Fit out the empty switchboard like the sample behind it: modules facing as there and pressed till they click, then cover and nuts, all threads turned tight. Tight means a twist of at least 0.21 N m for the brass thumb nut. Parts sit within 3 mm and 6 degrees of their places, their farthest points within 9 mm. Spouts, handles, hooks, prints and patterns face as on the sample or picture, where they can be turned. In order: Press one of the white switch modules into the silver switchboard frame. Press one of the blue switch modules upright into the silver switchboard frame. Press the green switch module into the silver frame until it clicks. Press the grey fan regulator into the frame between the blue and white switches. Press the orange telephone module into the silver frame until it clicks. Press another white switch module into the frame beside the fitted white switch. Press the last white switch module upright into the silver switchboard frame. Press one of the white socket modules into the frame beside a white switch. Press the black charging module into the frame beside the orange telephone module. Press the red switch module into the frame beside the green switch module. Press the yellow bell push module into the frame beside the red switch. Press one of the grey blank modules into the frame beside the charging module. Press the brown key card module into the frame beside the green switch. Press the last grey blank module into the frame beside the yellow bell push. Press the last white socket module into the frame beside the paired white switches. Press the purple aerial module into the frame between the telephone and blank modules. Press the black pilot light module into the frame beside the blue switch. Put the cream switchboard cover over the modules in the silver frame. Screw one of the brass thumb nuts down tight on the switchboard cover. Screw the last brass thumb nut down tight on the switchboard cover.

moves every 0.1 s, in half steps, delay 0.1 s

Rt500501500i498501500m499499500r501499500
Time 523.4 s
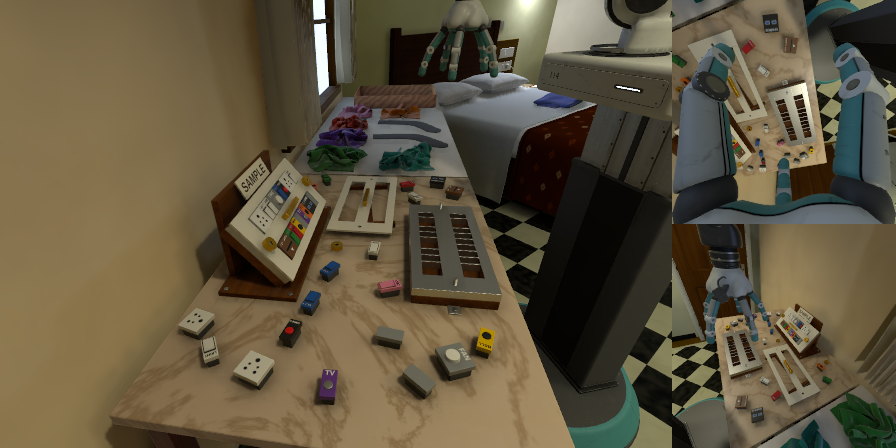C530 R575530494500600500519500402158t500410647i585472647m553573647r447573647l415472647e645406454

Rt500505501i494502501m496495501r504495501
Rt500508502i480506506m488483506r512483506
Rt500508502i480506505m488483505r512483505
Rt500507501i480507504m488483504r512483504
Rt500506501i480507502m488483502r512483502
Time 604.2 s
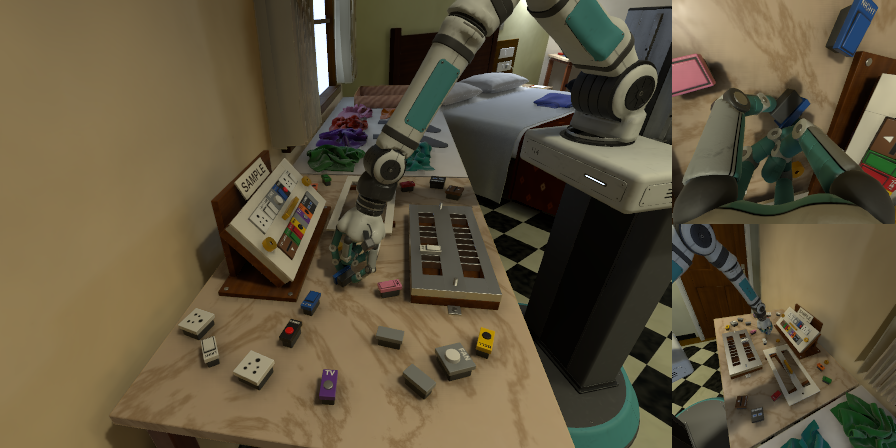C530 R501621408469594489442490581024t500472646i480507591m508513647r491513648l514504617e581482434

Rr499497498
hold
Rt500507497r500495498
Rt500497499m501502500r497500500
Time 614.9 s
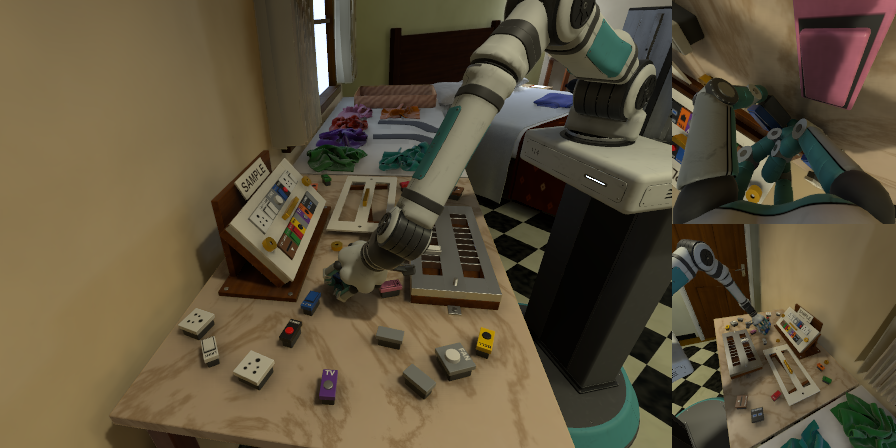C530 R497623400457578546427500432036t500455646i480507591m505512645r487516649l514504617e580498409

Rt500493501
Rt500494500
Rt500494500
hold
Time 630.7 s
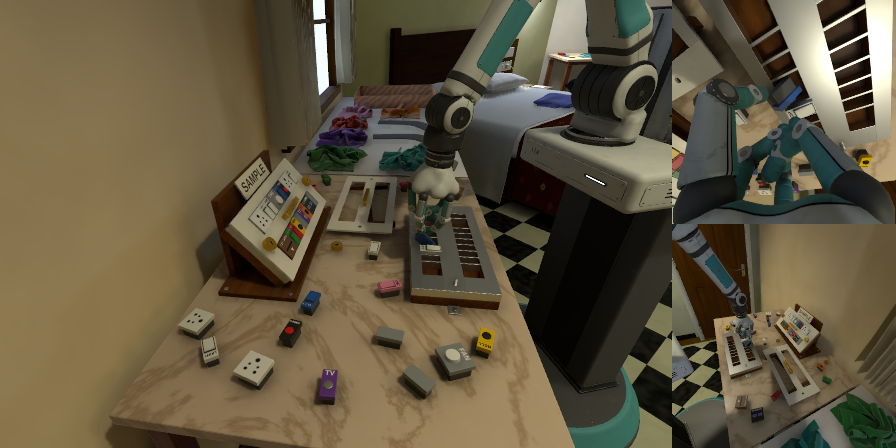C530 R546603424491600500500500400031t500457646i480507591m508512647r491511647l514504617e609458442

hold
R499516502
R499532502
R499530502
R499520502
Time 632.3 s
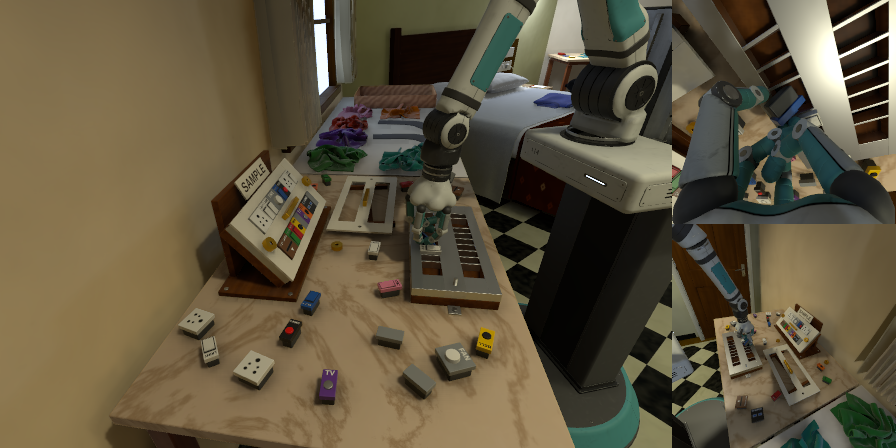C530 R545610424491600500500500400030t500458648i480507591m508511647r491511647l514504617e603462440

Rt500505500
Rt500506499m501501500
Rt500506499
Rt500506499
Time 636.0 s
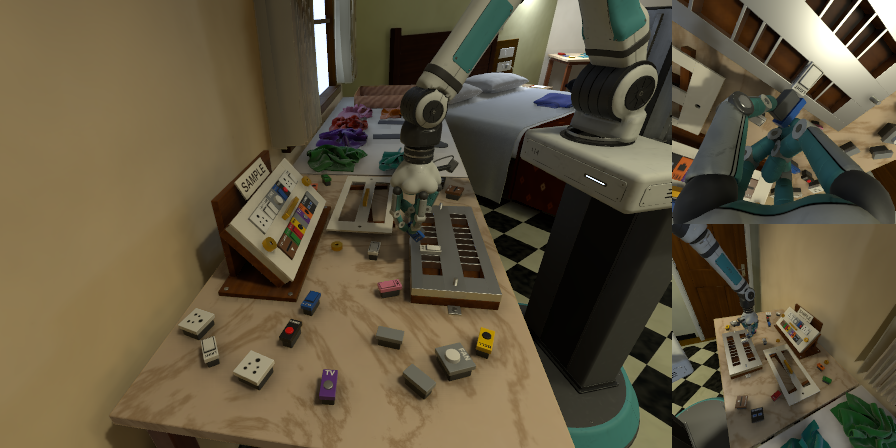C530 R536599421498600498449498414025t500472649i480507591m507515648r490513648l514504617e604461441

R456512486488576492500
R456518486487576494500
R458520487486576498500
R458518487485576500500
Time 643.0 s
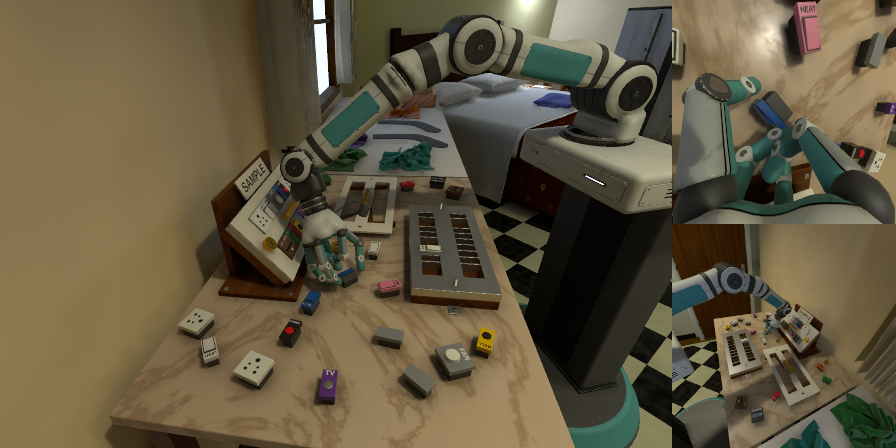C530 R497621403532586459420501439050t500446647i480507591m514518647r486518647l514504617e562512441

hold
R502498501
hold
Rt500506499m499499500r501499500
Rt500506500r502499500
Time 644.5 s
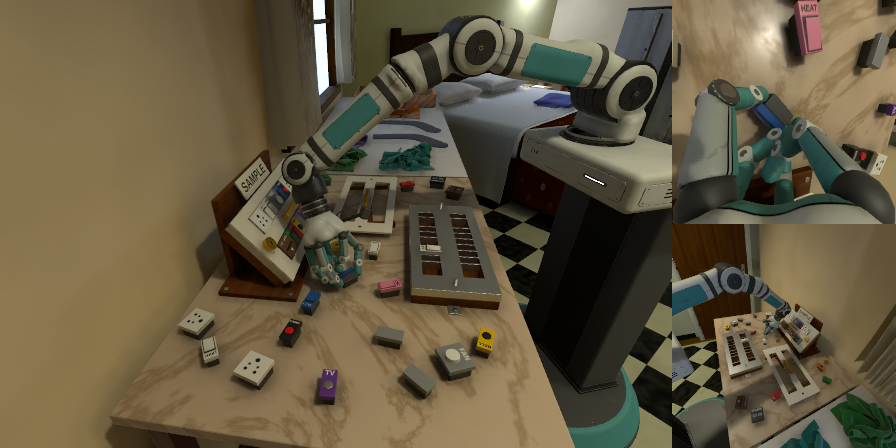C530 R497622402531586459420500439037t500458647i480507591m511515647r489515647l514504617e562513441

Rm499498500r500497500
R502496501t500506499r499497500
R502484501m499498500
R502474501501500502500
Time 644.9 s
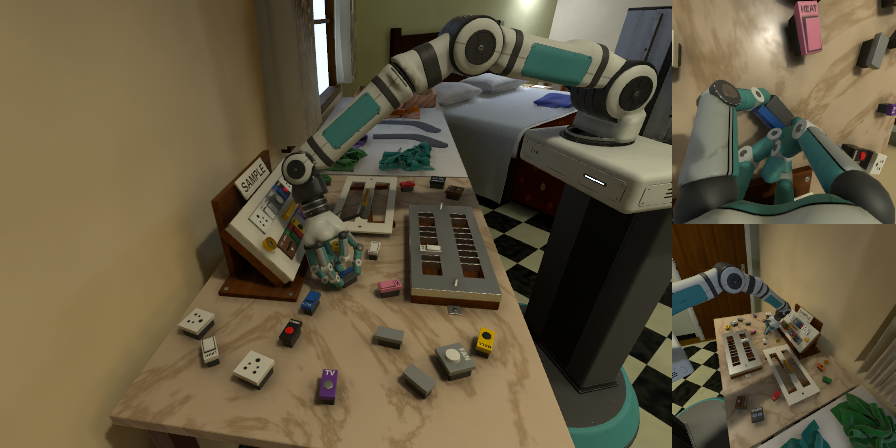C530 R497621402531586459420500439035t500461646i480507591m510514647r489517648l514504617e562512441

R502478501507500506500
R504490501512500509500
R504494499522500516500
R505494497533500523500
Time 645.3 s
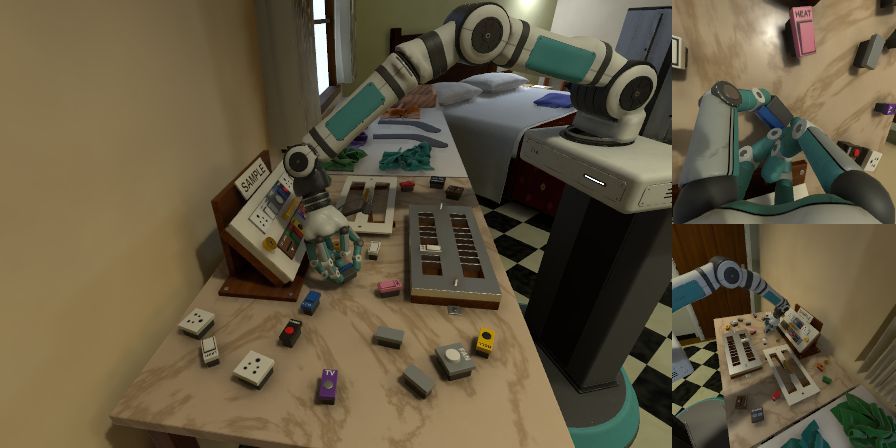C530 R497618402528589463420500440035t500461646i480507591m510514648r488517649l514504617e564507440

R508496494543500532500
R508498494548500536500
R508496494550500536500
R505498495550500536500
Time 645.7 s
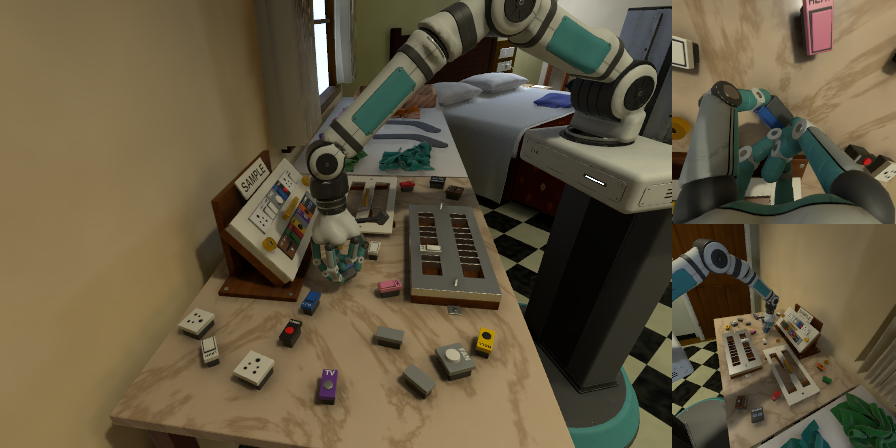C530 R498618402506600492420501440035t500461646i480507591m509514648r488517649l514504617e572495431

R506498493548500538500
R508500494548500538500
R505500495544500535500
R505502497540500529500
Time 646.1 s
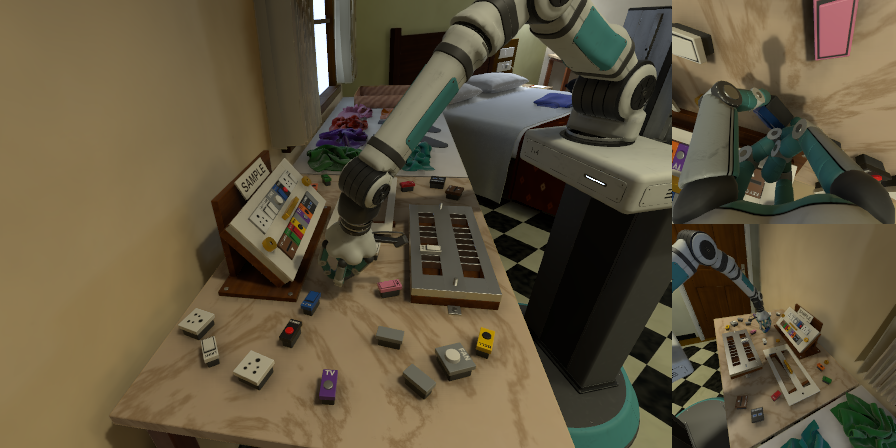C530 R498618401479594528420500440035t500461646i480507591m509514648r488517649l514504617e579491419

R504502499531500523500
R502500501522500516500
R502504501512500509500
R501512502
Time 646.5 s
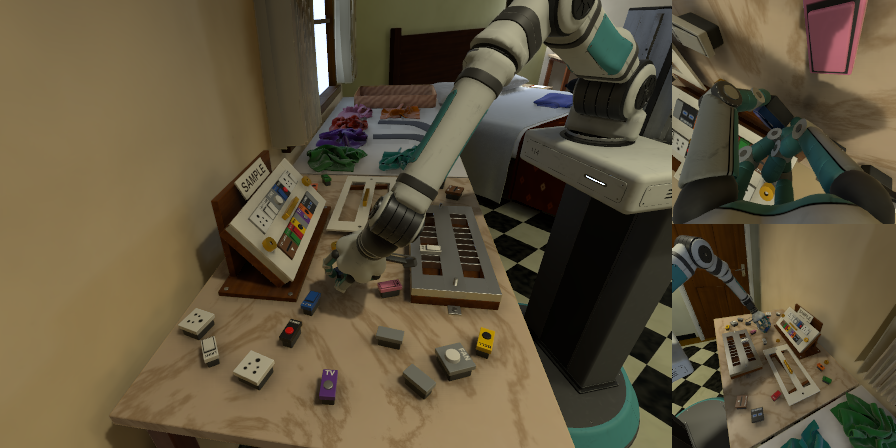C530 R498618401463579549420500439035t500461646i480507591m509514648r488517649l514504617e581496410

R501514502
R501512502
R502510501
R502508501
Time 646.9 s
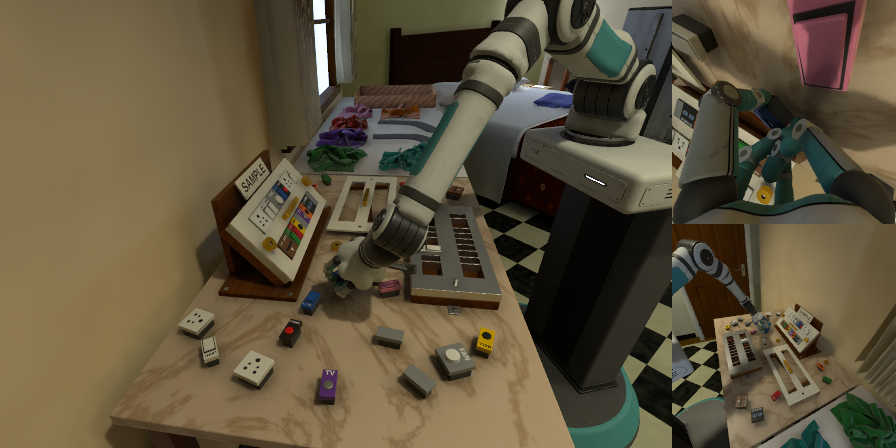C530 R498621401462578550420500439035t500461646i480507591m509514648r488517649l514504617e580499409

R501506502
R501508502t500501500m499496499
Rt500502500m500496499
R501506504t500504499m502498500r502498499
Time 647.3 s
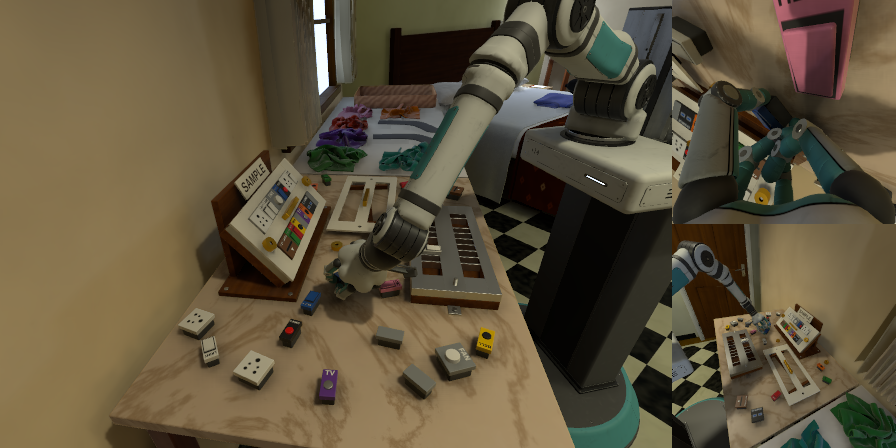C530 R498622400462578550420500439034t500460647i480507591m507513647r487516649l514504617e580500409

Rt500506498
Rr501499499
Rt500500499m500499500r500499500
Rt500494500r500499500
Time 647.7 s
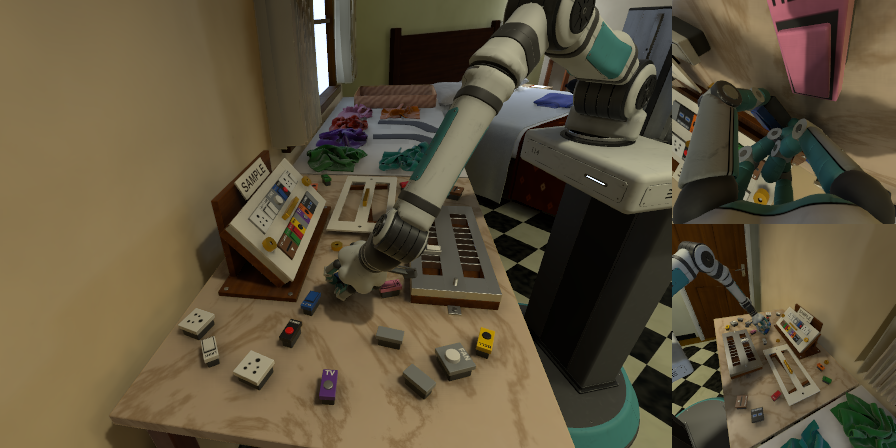C530 R498623400462578550420500439033t500461646i480507591m506513646r488516649l514504617e580500409

Rt500493501
Rt500492502m501500501r501500500
Rt500493501m502501501r500501500
Rt500495500
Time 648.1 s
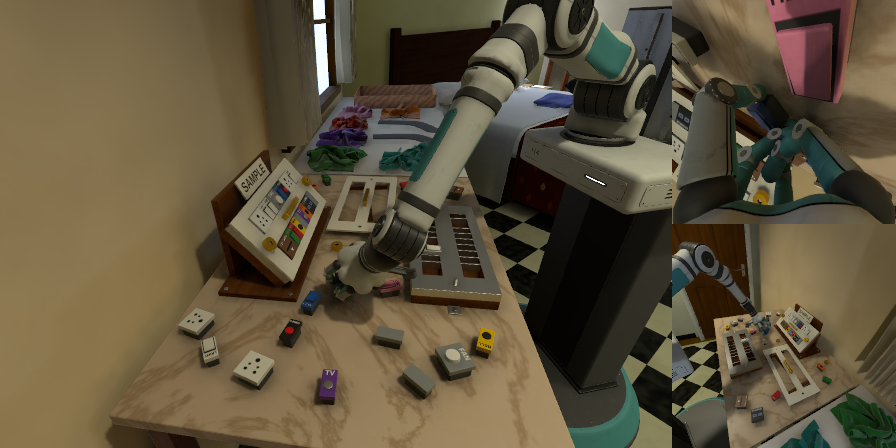C530 R498623401462578550420500439036t500453647i480507591m504511645r488515649l514504617e580500409

Rt500497499
Rt500497499
Rt500496499
Rt500495500
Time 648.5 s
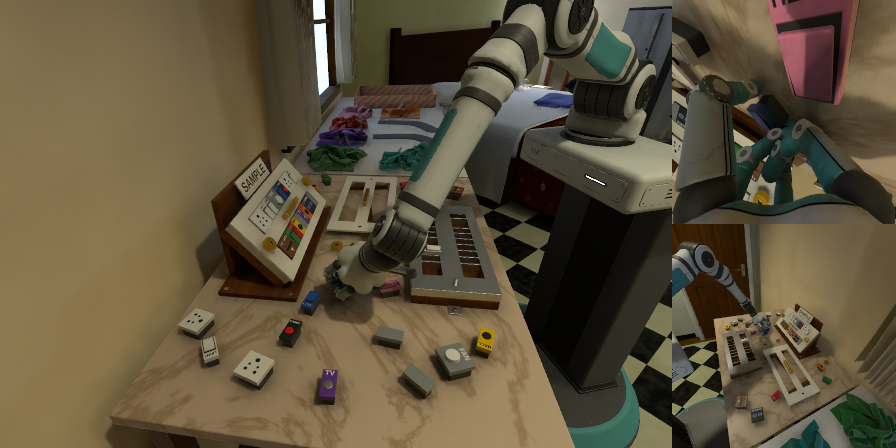C530 R498623401462578550420500439040t500448647i480507591m504512645r488516649l514504617e580500409

Rt500497500
hold
hold
R496496499
R493496496
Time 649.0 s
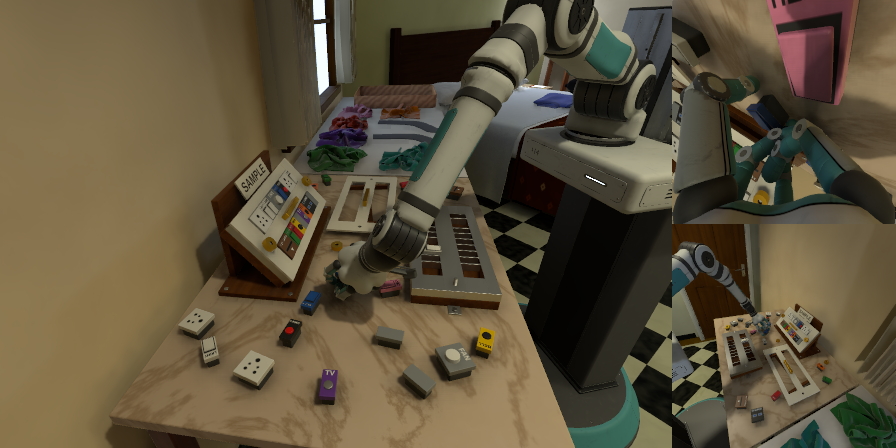C530 R498623401462578550420500439043t500444647i480507591m504512645r488516649l514504617e580500409

hold
R500496500
hold
hold
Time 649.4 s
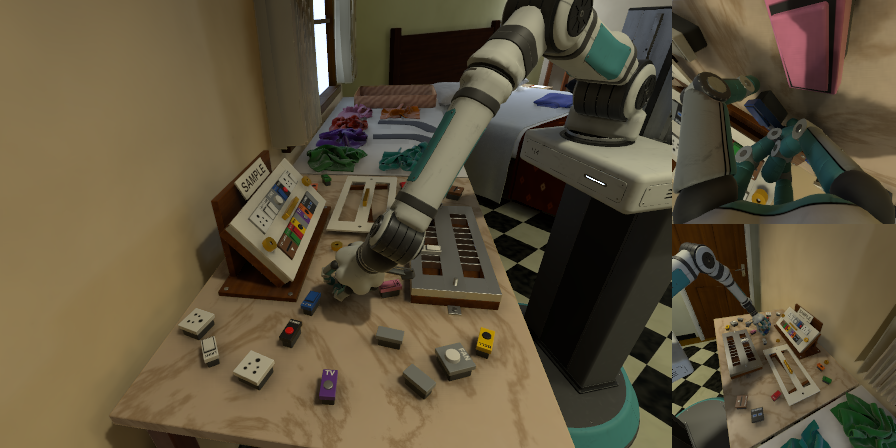C530 R497623400462578550420500440043t500444647i480507591m505512646r488516649l514504617e580501408

R502488499
R508478494
R511468489
R511462489497500497500t500501500
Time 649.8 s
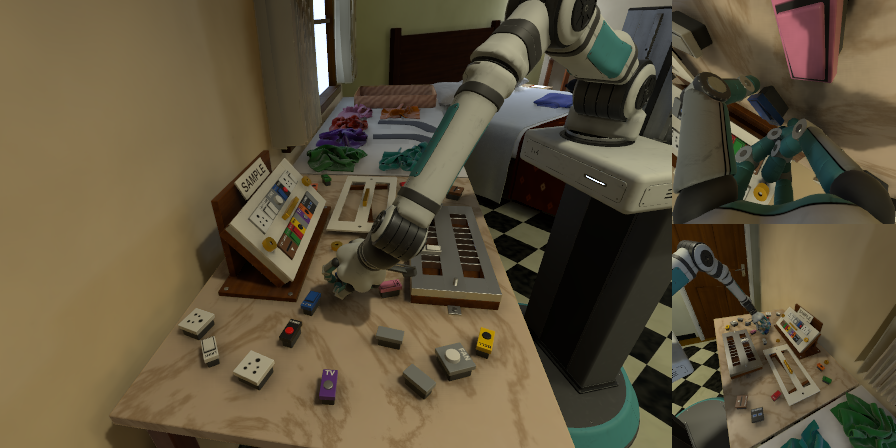C530 R498620399462578550420500439044t500444647i480507591m506512646r488516649l514504617e581499408

R510460492483500487500
R507466496466502474500
R504480501456502465500
R498492506452500464500
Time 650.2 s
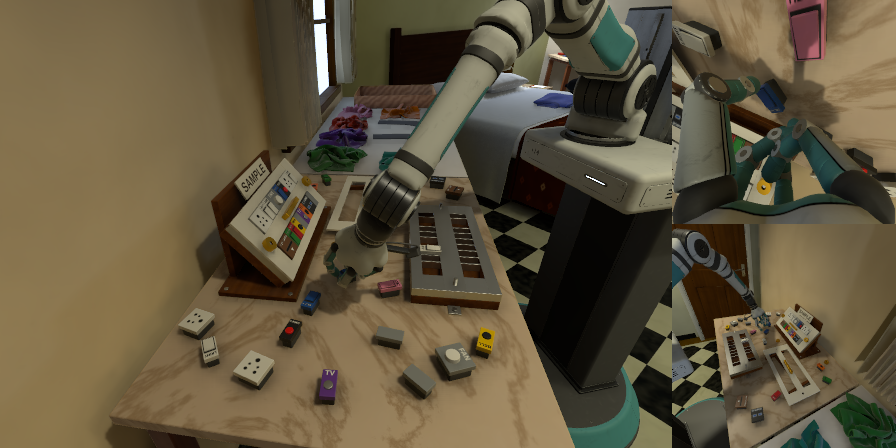C530 R500613396474590536420501440044t500445647i480507591m506512646r488516649l514504617e583491413

R496498507450500464500
R494500507452500464500
R496500505469500477500
R499500504488500492500
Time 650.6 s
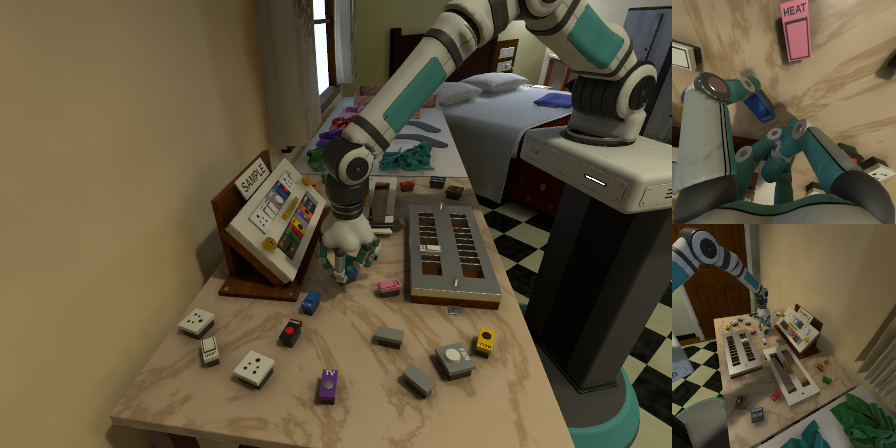C530 R500613396499600503420501440044t500445647i480507591m506512646r488516649l514504617e578490425

hold
hold
R492496512500504500500
R483496524500510500500
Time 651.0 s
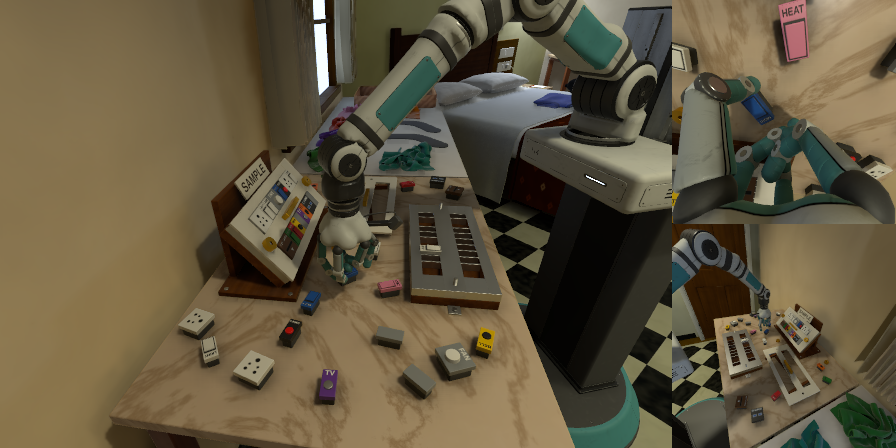C530 R500613396500600500420500440044t500445647i480507591m506512646r488516649l514504617e577490426

R480496530500512500500
R480496530499512502500
R487496517499508502500
hold
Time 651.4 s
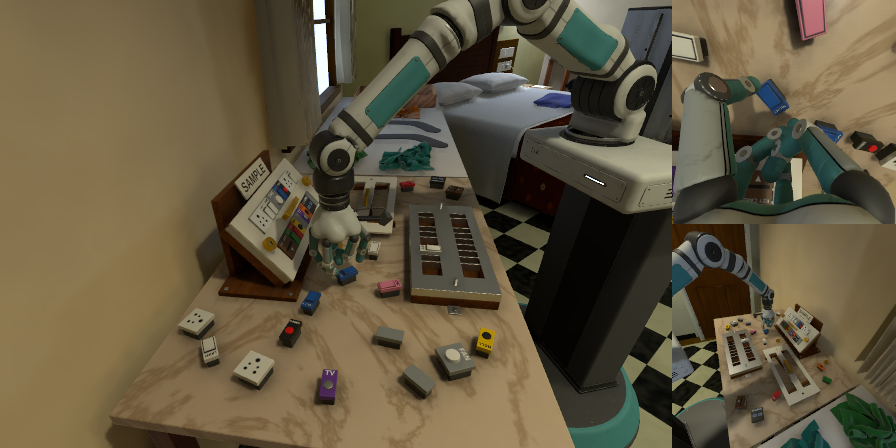C530 R495613402500600500415500447044t500445647i480507591m506512646r488516649l514504617e575492429

R501498502
hold
Rt500496500m502499501r503497499
Rm502499501
Rt500497500m502499500r503497499
Rr502497499
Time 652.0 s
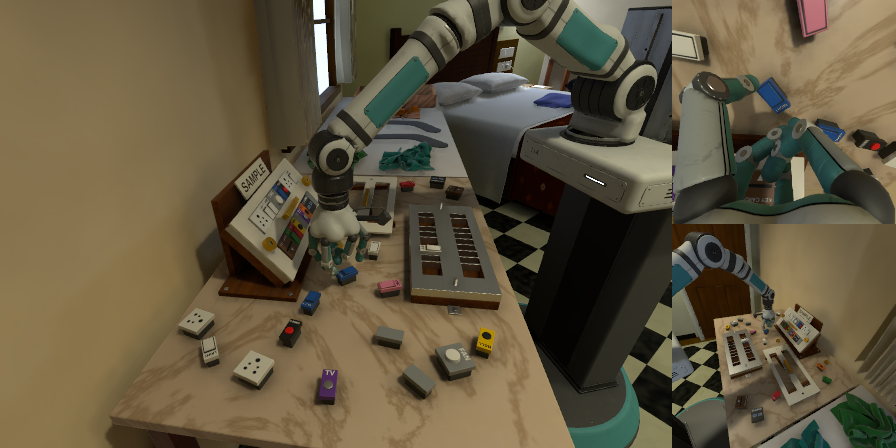C530 R495613402500600500415500448044t500442647i480507591m508512647r489514648l514504617e574492429

hold
Rr501499499
hold
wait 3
R501514502
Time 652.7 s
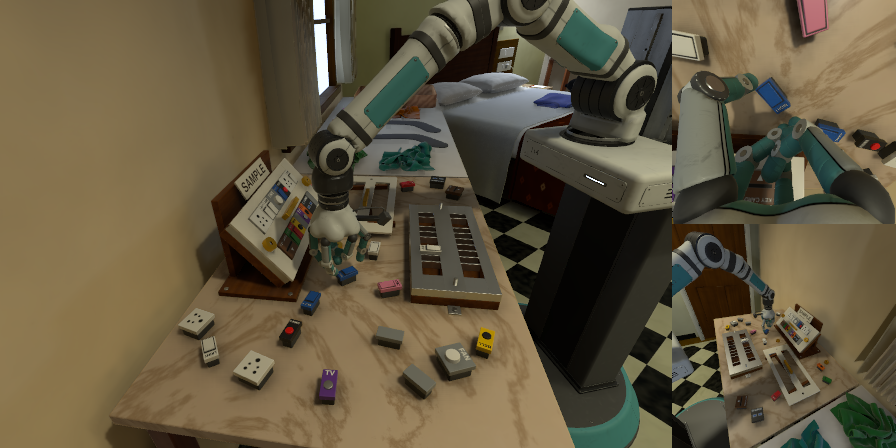C530 R495613402500600500415500447042t500441647i480507591m508511647r492512647l514504617e575492429

R499528502500502500500
R499526502
R501516502
R501508502
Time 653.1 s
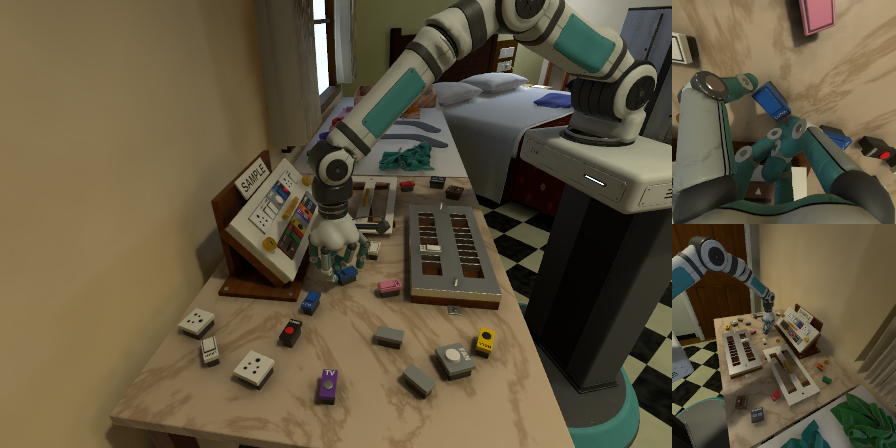C530 R494618402500600501414500448042t500441647i480507591m508511647r492512647l514504617e573495429

hold
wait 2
Rt500507500
hold
Rt500507500
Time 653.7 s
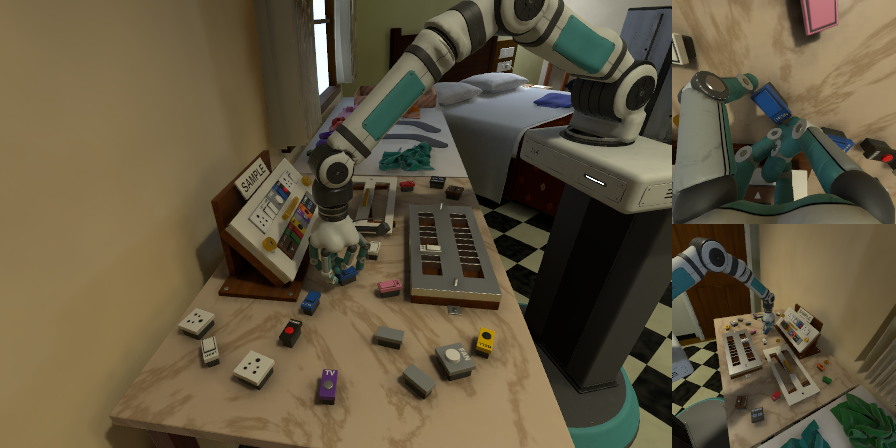C530 R494619402500600500414500448041t500443647i480507591m508511647r492512647l514504617e573495428

Rt500506500
Rt500506500
Rt500506500
Rt500507499
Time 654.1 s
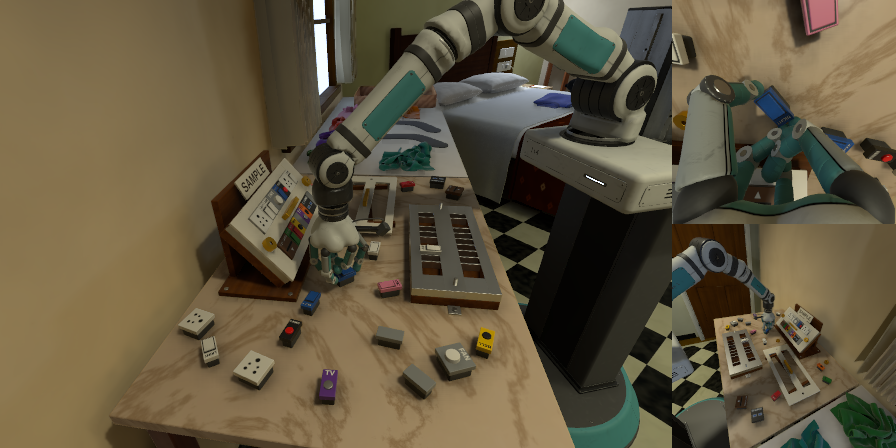C530 R494619402500600500414500448036t500451647i480507591m508512647r492512647l514504617e573495428

Rr500498500
Rt500507499m500498499
Rm500497498r500496499
Rm500496498r500495498
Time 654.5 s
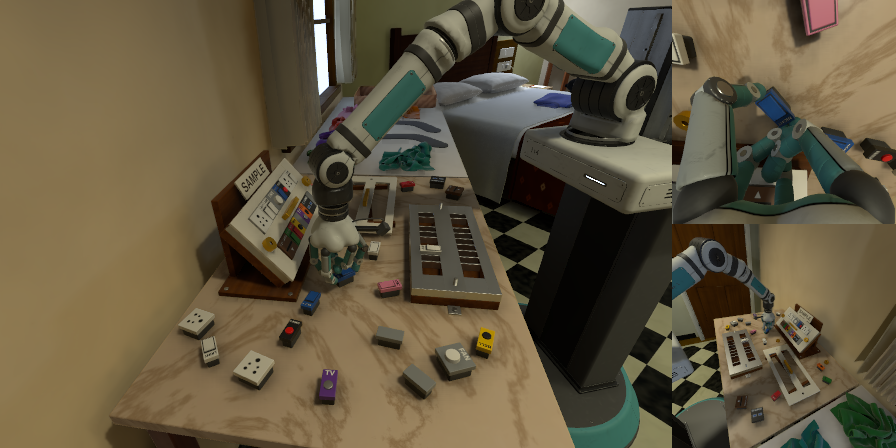C530 R494619402500600501414500448036t500454647i480507591m508513647r492513648l514504617e573495428

Rt500507499m500495498
R503496503498502499500t500511497m500494498r500494497l503501495
R514488510498506499500t500514496m500494498
R528478520500510500500t500514497m500494499r500494497
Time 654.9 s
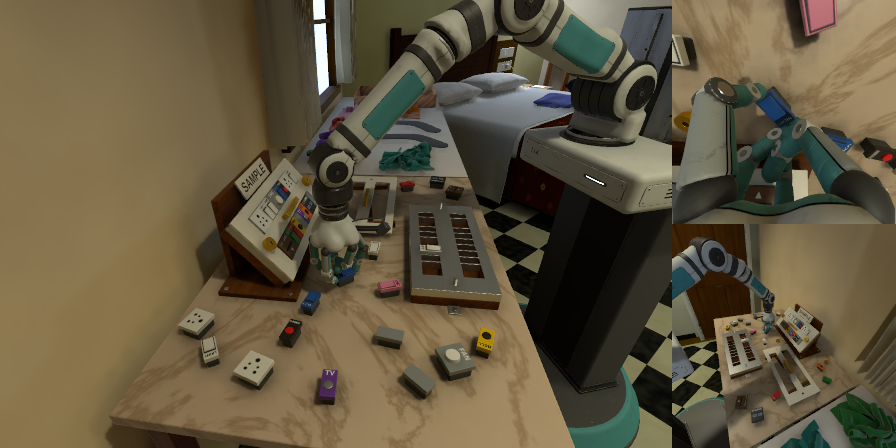C530 R495618402500600500414500449035t500454647i480507591m509513647r491513647l514504617e573495429

R554464537500520500500t500514497r500492497
R581454553500530500500t500515496m501493498r501491496
R600448567500536500500m500491497r500490496
R609450573500542500500
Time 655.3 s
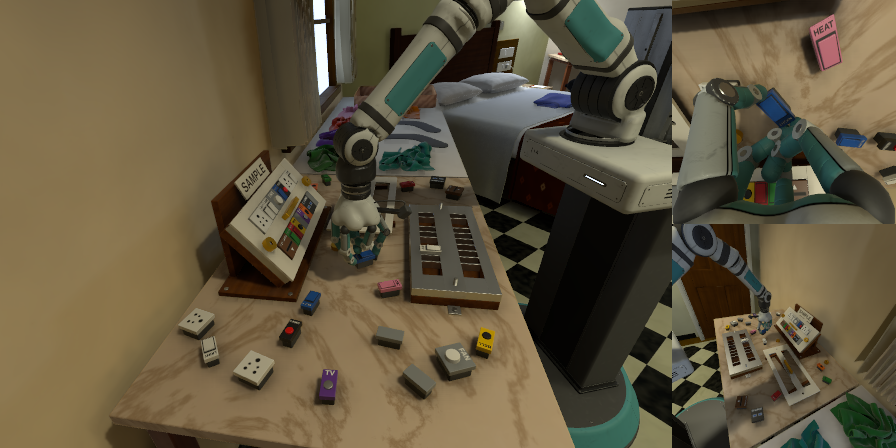C530 R509610411500600500406500466035t500456647i480507591m509513648r491513647l514504617e580482433

R612462576501544498500
R613476574501542498500
R605488570501540498500
R595496563501536498500
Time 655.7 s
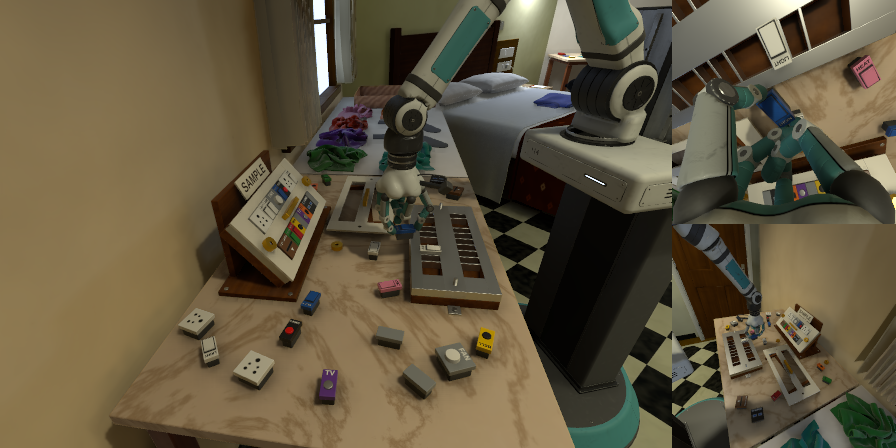C530 R533603428499600500400499497035t500456647i480507591m509513648r491513647l514504617e597465442

R568500546501526498500
R542502528501516498500
R519500513
R505498505
